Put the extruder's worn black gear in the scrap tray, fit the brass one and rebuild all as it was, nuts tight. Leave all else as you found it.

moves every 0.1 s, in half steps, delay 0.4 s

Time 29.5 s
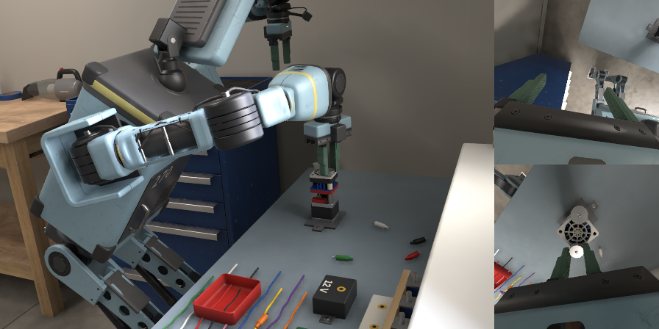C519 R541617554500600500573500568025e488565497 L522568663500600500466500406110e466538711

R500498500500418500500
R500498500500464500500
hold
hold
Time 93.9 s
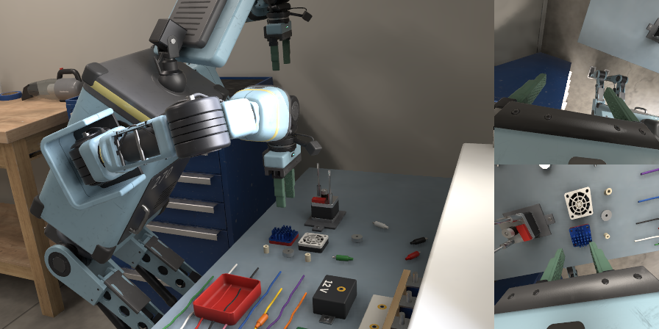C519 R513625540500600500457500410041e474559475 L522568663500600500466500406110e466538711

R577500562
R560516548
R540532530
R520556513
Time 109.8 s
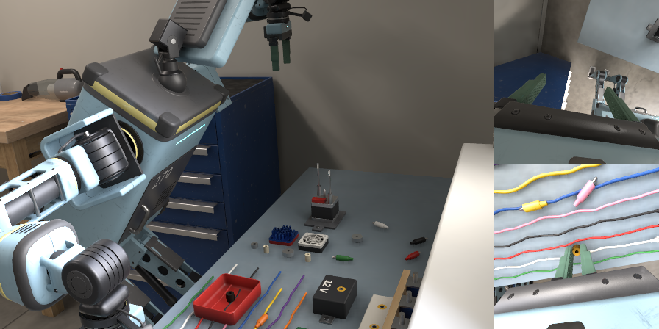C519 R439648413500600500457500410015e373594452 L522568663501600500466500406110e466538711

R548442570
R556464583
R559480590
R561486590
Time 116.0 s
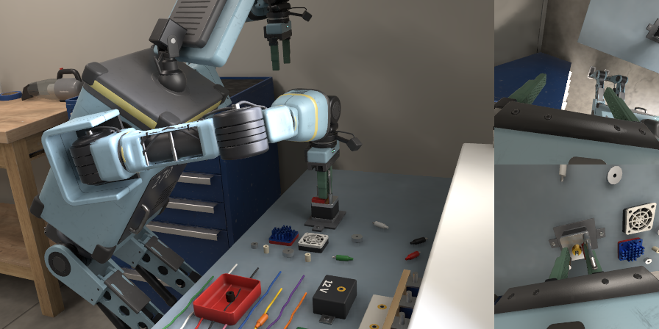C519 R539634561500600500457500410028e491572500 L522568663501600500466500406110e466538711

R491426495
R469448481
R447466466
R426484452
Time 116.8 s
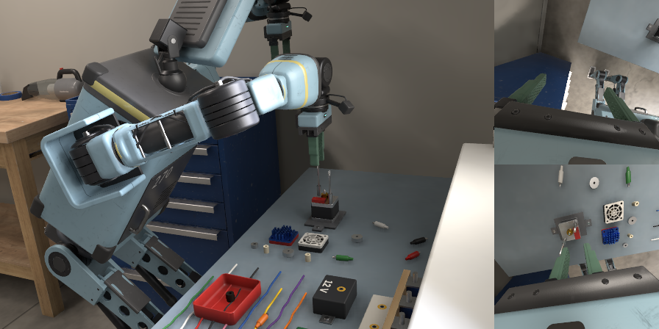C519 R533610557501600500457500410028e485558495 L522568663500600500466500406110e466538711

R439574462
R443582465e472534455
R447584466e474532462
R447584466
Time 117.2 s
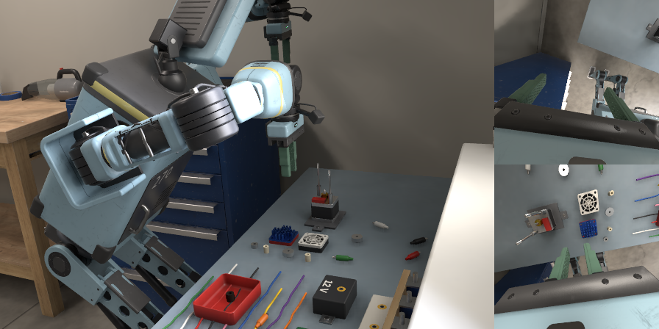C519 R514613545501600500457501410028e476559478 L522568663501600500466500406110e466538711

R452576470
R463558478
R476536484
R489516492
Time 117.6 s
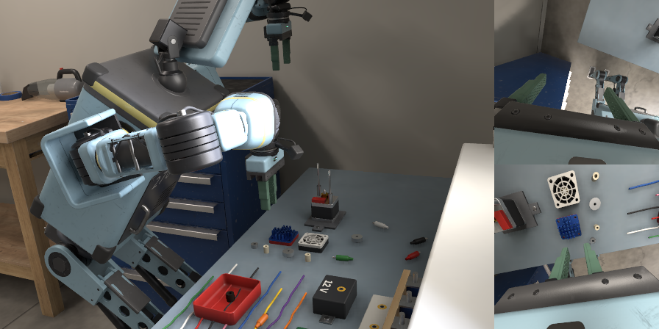C519 R501631537500600500457500410028e469566467 L522568663500600500466500406110e466538711

hold
hold
R502512502
R500526502
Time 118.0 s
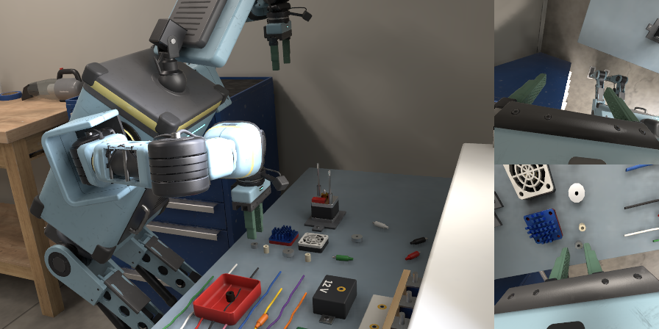C519 R493644532500600500457500410028e465573461 L522568663501600500466500406110e466538711

R500528500
R500524500
R500514500
hold
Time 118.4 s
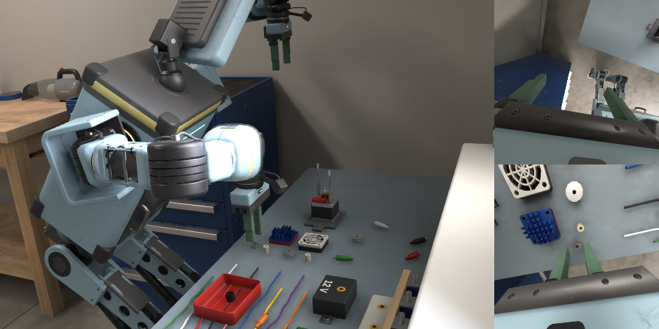C519 R493645532500600500457500410028e465574461 L522568663501600500466500406110e466538711

hold
R500500500500500500484
hold
hold
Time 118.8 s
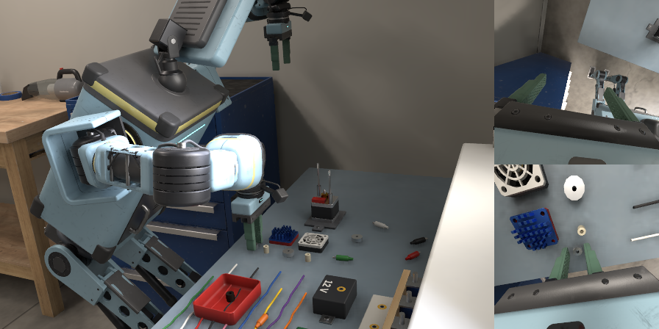C519 R493650532500600500457500410028e466577462 L522568663500600500466500406110e466538711

hold
R500496500
R500480500500500502495
R502458500
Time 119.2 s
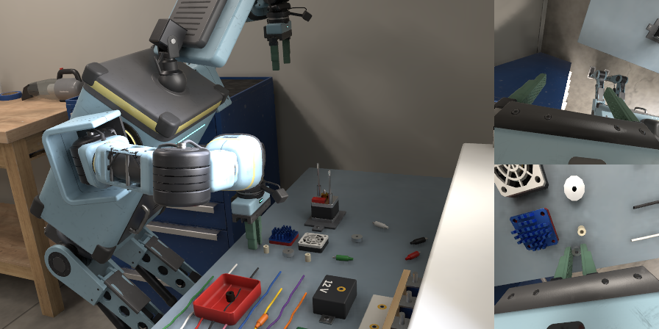C519 R493650532500600500457500410016e466577461 L522568663501600500466500406110e466538711

R513434506e497458506
R524416516e505446517
R538414526500500500500
R551420534
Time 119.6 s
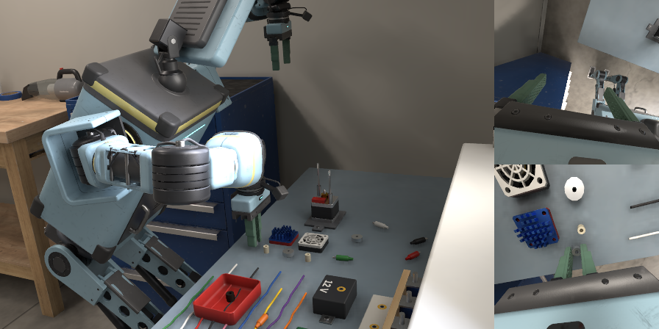C519 R493647532499600500457500410016e466576462 L522568663500600500466500406110e466538711

R557422537
R559424537
R563432538
R568442543
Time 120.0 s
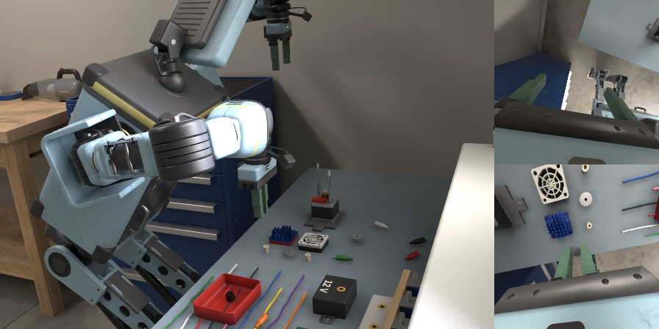C519 R499630536500600500457500410016e467567465 L522568663500600500466500406110e466538711

R576460548
R583478553e545488578
R587494554
R583502553
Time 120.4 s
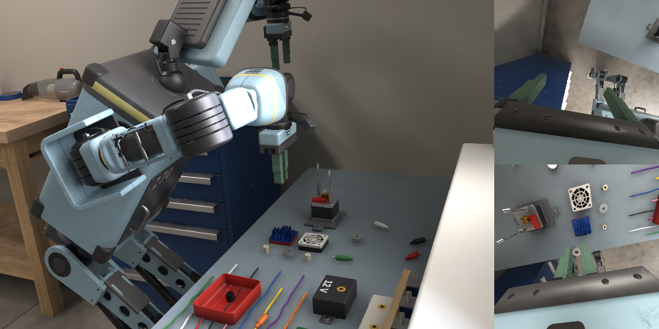C519 R513614544499600500457500410016e474559476 L522568663501600500466500406110e466538711

R565518540
R543536525
R521566511
R506586503
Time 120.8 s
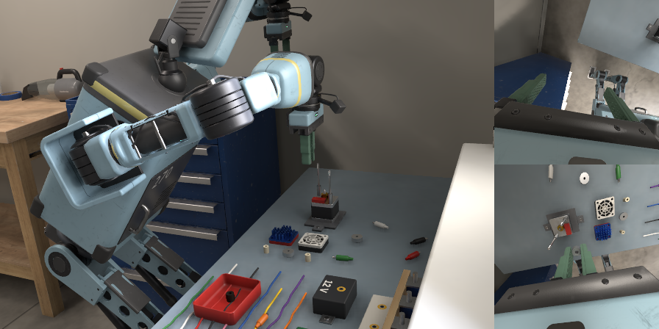C519 R531609556499600500457500410016e484557492 L522568663501600500466500406110e466538711

R500576500
R500550498
R500522498
R500506500
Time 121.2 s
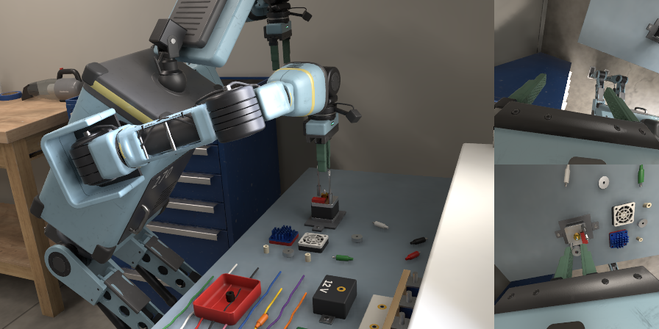C519 R539620561499600500457500410016e489563502 L522568663501600500466500406110e466538711

hold
hold
R500502500
R500508500
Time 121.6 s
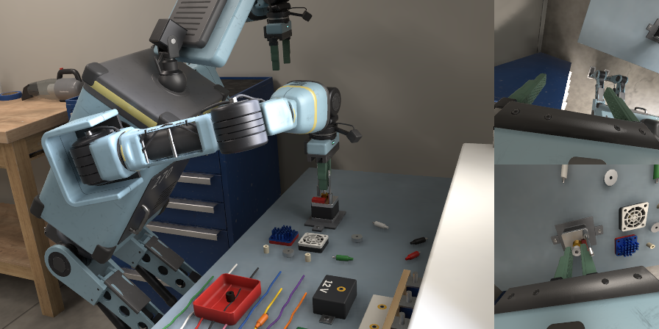C519 R539629561500600500457500410016e491569501 L522568663501600500466500406110e466538711

R498510500
R498510500
R500512500
R500512500
R500508500
hold
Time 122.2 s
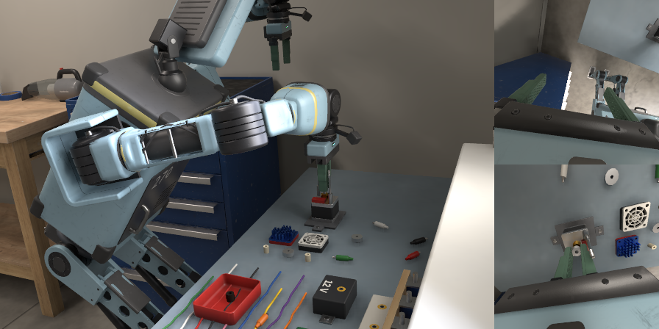C519 R538630561500600500457500410016e491569501 L522568663501600500466500406110e466538711

hold
R500502500500500500512
hold
hold
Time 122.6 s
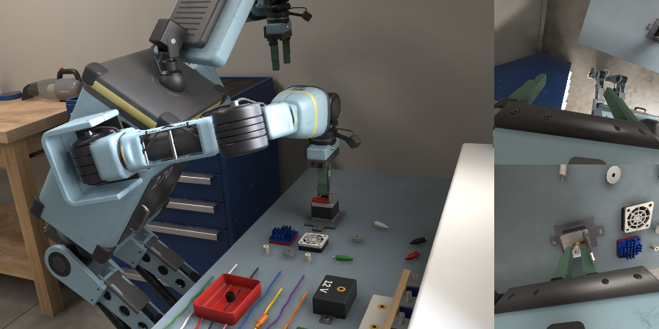C519 R538632561500600500457500410016e491570501 L522568663501600500466500406110e466538711

hold
R500494500
R500484498
R500468498
R500448500
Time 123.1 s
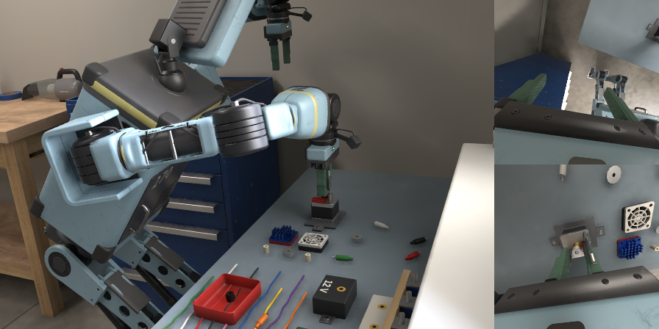C519 R538633561500600500457500410028e491570501 L522568663500600500466500406110e466538711

R500432500
R500426500
R491434493500500500540
R469452475500500500540
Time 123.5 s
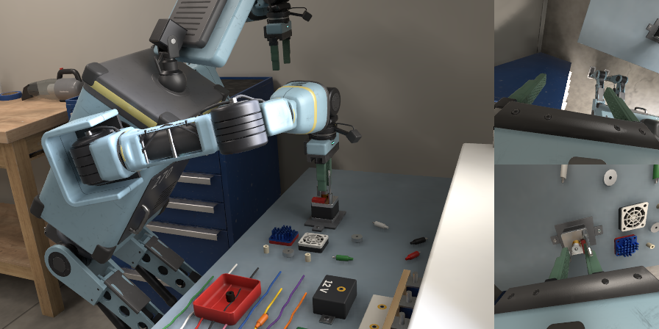C519 R538628561500600500457500410028e490569501 L522568663500600500466500406110e466538711

R446468457500500500540
R430486443500500500526e457480423
R423506438e452488418
R424528440
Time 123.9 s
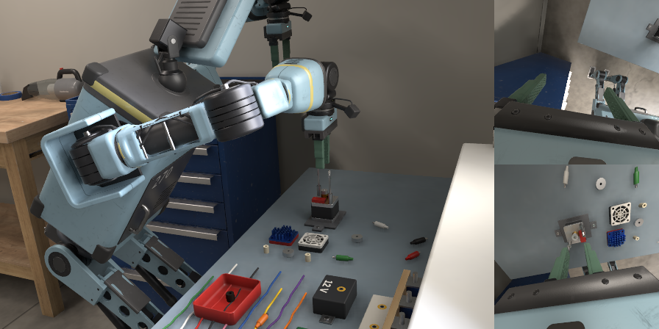C519 R537613560500600500457500410036e488561501 L522568663500600500466500406110e466538711

R437552450
R457580465
R473596478
R480602483
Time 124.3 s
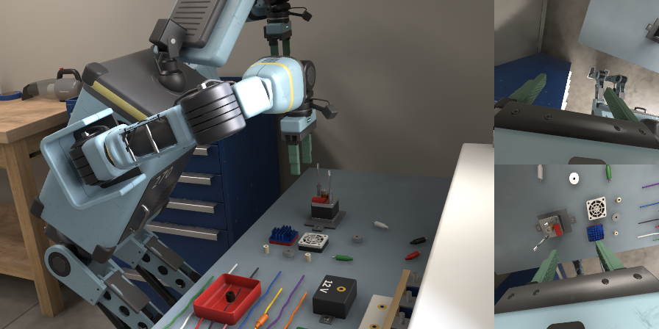C519 R522611547501600500457500410069e480557485 L522568663501600500466500406110e466538711

R484592487
R489568490e501530492
R493542495
R496518497
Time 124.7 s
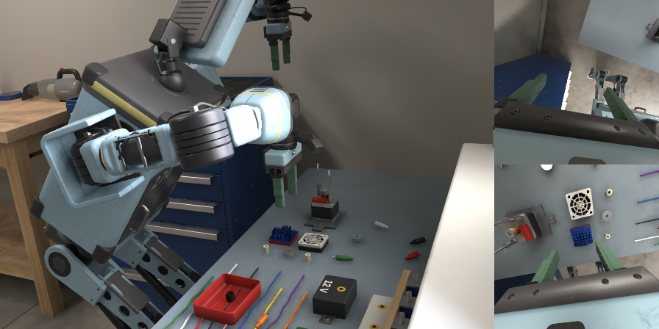C519 R513629540500600500457500410069e475565474 L522568663501600500466500406110e466538711

hold
hold
R500516502
R497532504
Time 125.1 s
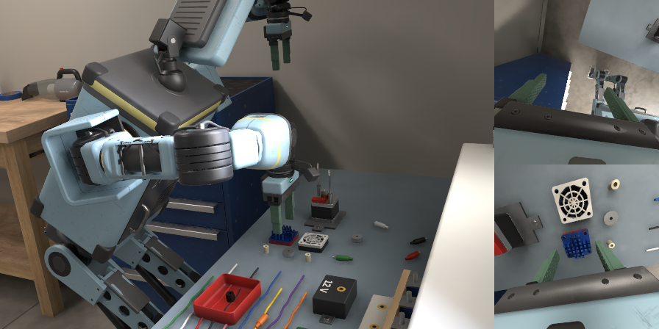C519 R510643538500600500457500410069e475572471 L522568663501600500466500406110e466538711

R498536502
R500530500
R500518500
hold
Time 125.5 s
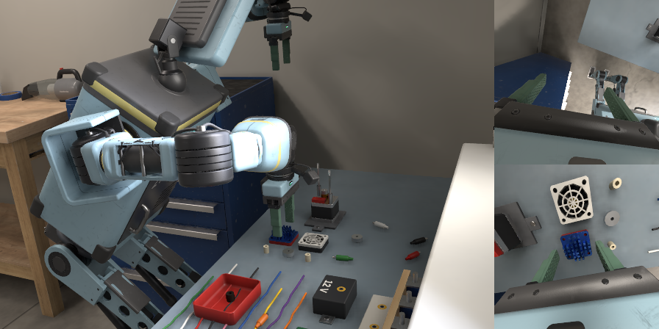C519 R510645538500600500457500410069e475573471 L522568663501600500466500406110e466538711

hold
R500500500500500500481
hold
hold
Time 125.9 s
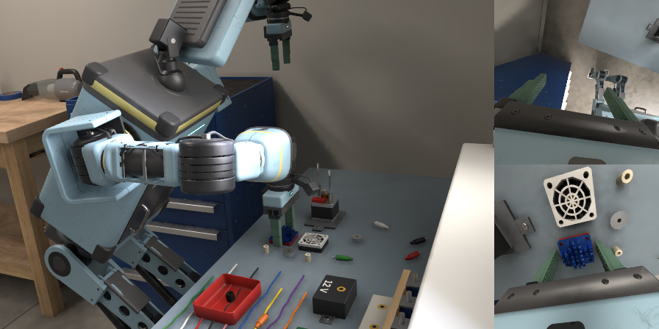C519 R510650538500600500457500410069e476577472 L522568663500600500466500406110e466538711

hold
R500496500
R500480500500500500494
R500460502
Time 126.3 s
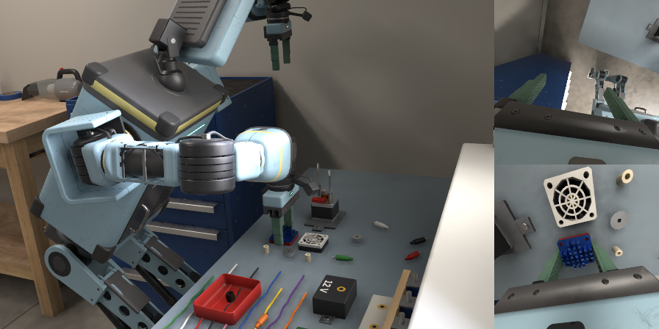C519 R510650538500600500457500410055e476577472 L522568663501600500466500406110e466538711

R502434502
R507412505e493446507
R513402510
R518402515
R523406520
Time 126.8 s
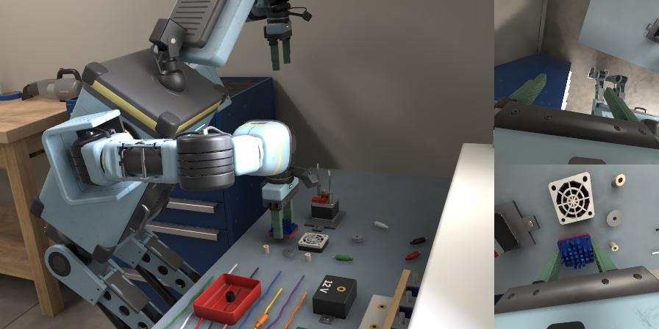C519 R510644539500600500457500410055e475575471 L522568663500600500466500406110e466538711

R529412523
R545432535
R563456550
R574478560
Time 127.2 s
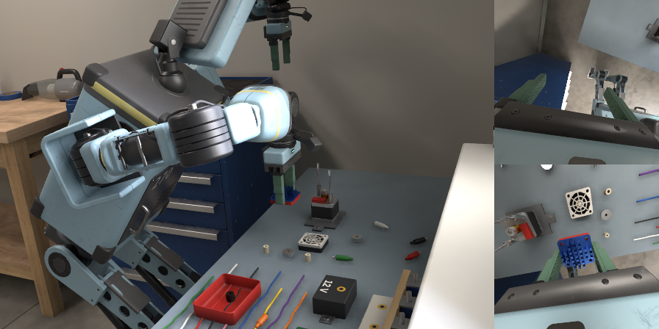C519 R513623541500600500457500410055e474564474 L522568663500600500466500406110e466538711

R576494560
R569504553
R556508541
R533518523
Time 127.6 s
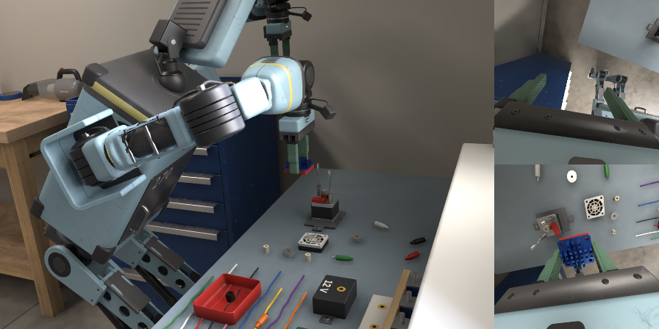C519 R525610550499600500457500410055e480558484 L522568663501600500466500406110e466538711

R511526508
R502520500
R500506498
hold
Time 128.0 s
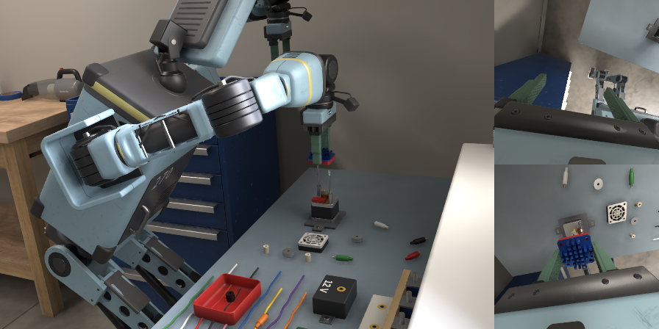C519 R538610561499600500457500410055e488559501 L522568663501600500466500406110e466538711

hold
hold
R500506500
R498510500
R498512500
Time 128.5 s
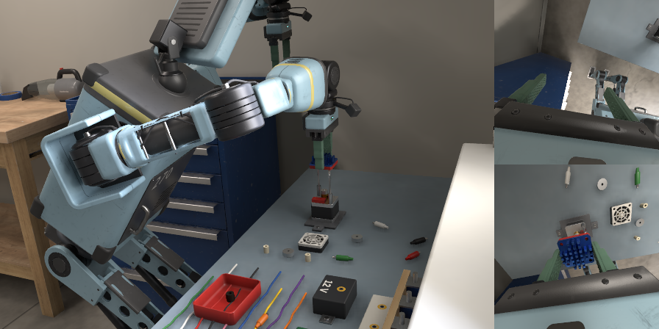C519 R539614561500600500457500410055e489561502 L522568663501600500466500406110e466538711

R500510500
R500510500
R500510500
R500512500
R500512500
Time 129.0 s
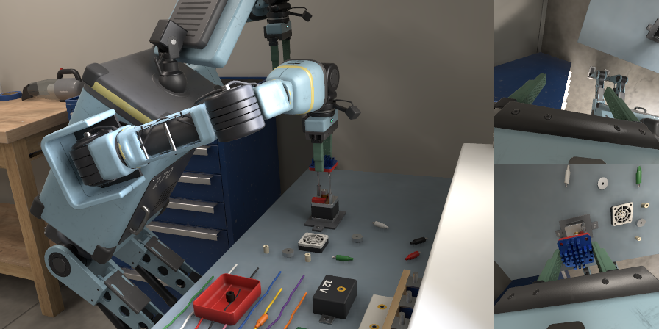C519 R538615561500600500457500410055e489562502 L522568663501600500466500406110e466538711

R500510500
R500510500
R500510500e500498500
R500510500
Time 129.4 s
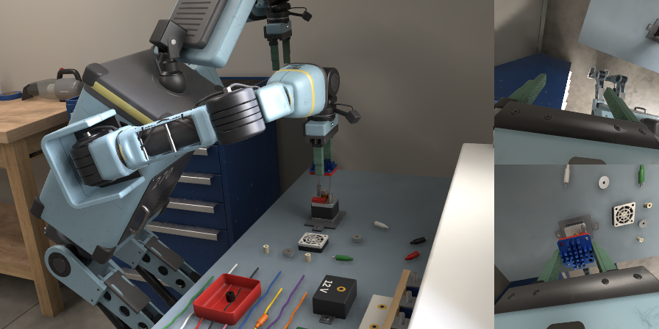C519 R538618561500600500457500410055e489564502 L522568663501600500466500406110e466538711

R500512500
R500514500
R500510500
R500508500
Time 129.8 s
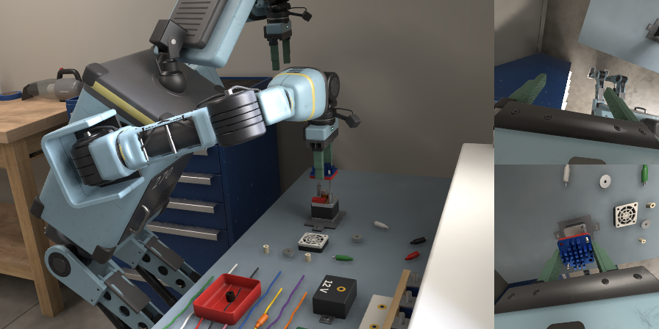C519 R538620561500600500457500410055e489564501 L522568663501600500466500406110e466538711

R500510500
R500512500
R500512498
R500510498
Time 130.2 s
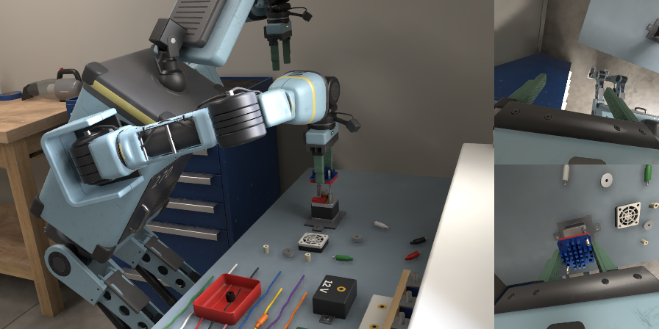C519 R538623561500600500457500410055e490565501 L522568663500600500466500406110e466538711

R500510500
R500510500
R500512500
R500512500
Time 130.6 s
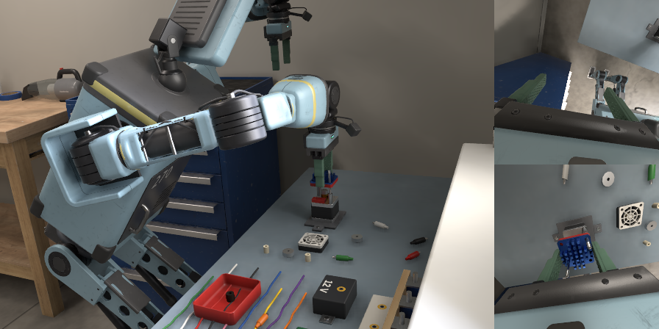C519 R538626561500600500457500410055e490566501 L522568663500600500466500406110e466538711

R500510500
R500508500
hold
hold
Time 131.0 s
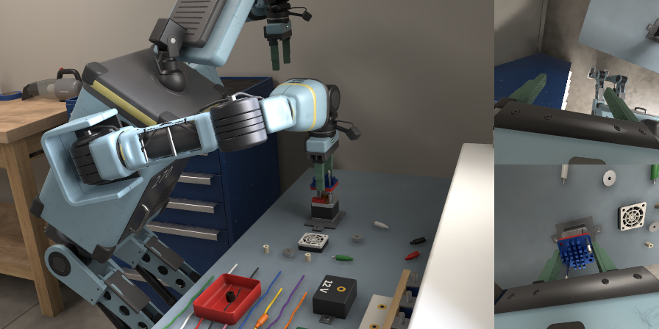C519 R538628561500600500457500410055e490568501 L522568663501600500466500406110e466538711

R500504500500500500515
hold
hold
hold
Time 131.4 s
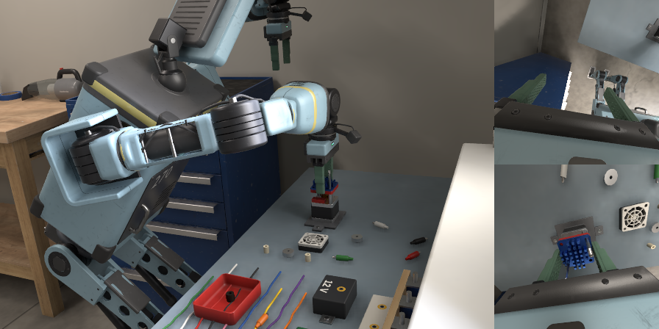C519 R538630561500600500457500410055e490568501 L522568663501600500466500406110e466538711

R500494502
R500478502
R500456500
R500430500
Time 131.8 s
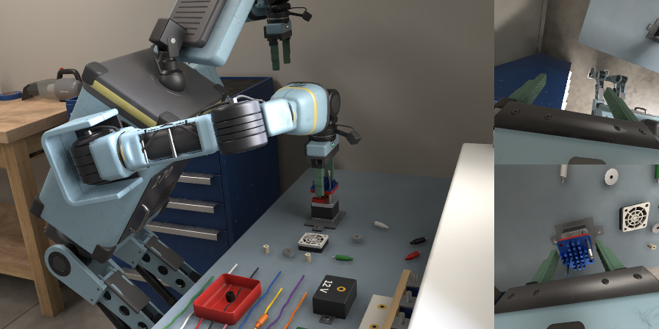C519 R538630561500600500457500410070e490569501 L522568663500600500466500406110e466538711

R495416495500502500460
R477430478500508500460
R458458459500514500463
R440482440500514500500
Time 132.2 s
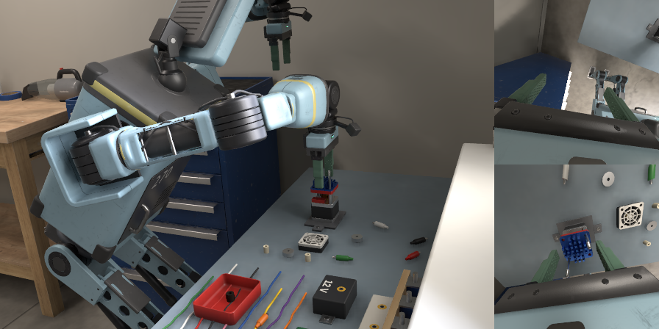C519 R538623561500600500457500410070e490566501 L522568663500600500466500406110e466538711

R432498431500516500500e452484418
R428514430500516502500
R429530433500516502500
R438552440500516502500
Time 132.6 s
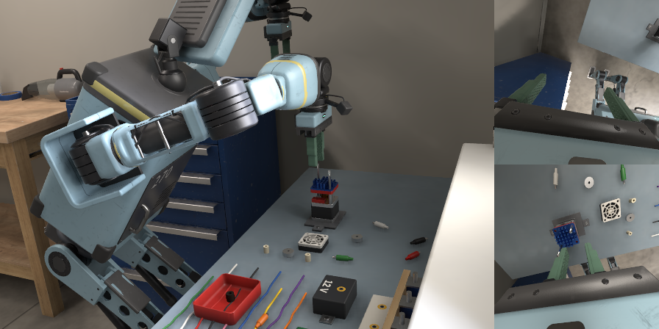C519 R532610555501600500451500413025e486559496 L522568663500600500466500406110e466538711

R447570447500516502500
R454580455500516500500
R456582457500516500500
R458582457500516502500e468536459
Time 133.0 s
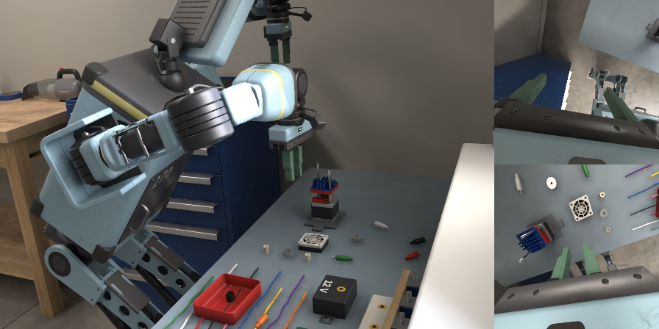C519 R517615540501600500440501420024e475558477 L522568663501600500466500406110e466538711

R460578459500514502500e467532463
R466562469500510500500
R477542480500508500500
R491520491
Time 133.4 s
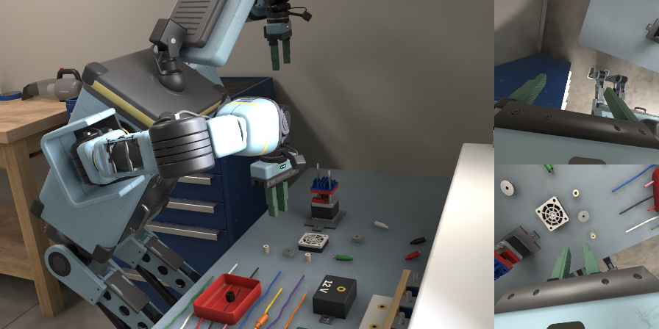C519 R506632529500600500431500428024e467566465 L522568663501600500466500406110e466538711

hold
hold
hold
R500510498
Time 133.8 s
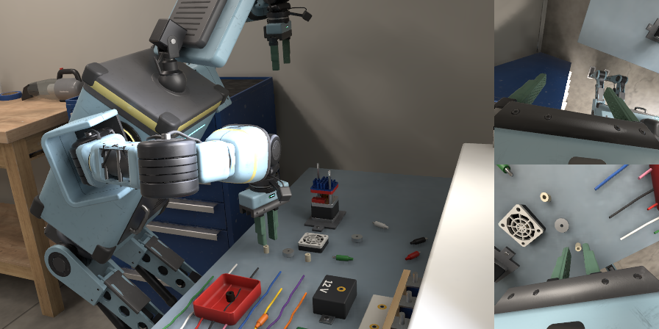C519 R500644523500600501426500433024e461572459 L522568663501600500466500406110e466538711

R502520498
R502524498
R500522500
R500514500
R500504500
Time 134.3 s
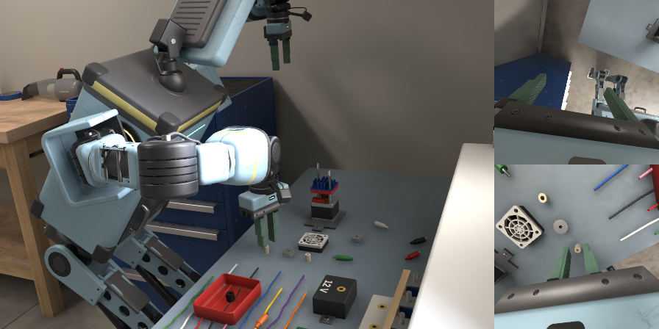C519 R500645523500600500426500433024e461573459 L522568663501600500466500406110e466538711

hold
R500500500498500500484
hold
hold
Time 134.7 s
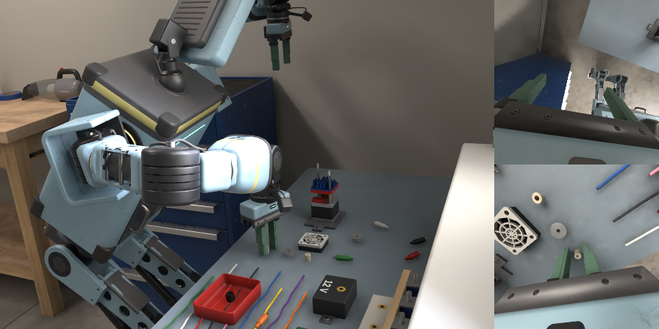C519 R500650523500600500426500433024e462576459 L522568663501600500466500406110e466538711

hold
R500496500
R500478500
R502456502
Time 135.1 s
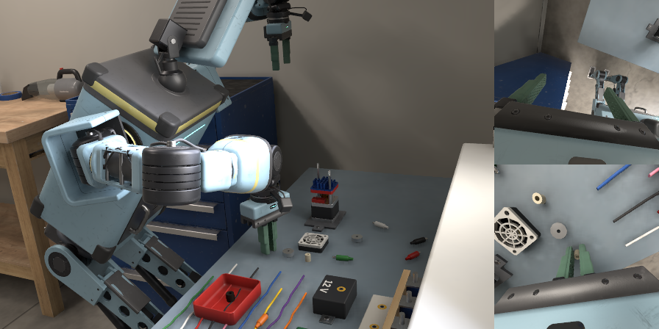C519 R500650523500600500426500433011e462575459 L522568663501600500466500406110e466538711

R510430512500504500500e501460508
R523414524500510500500e513450522
R537410536500514500500e525450534
R546416545500516500500e535456546
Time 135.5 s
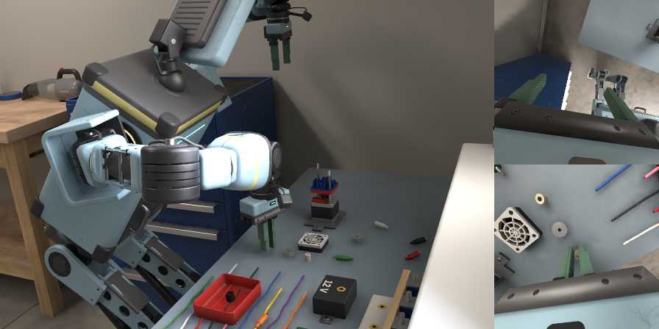C519 R500646523500600500426500433011e462575459 L522568663500600500466500406110e466538711

R549418550500516500500e537452552
R551422550500518500500
R561432552500518500500
R573446552500518500500
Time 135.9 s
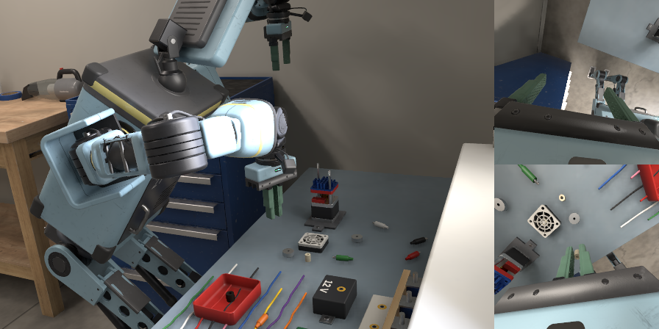C519 R506628529500600500420500439011e464565463 L522568663500600500466500406110e466538711

R584468549500518500500
R590488548500518498500
R586500544500516498500
R575506536500514498500
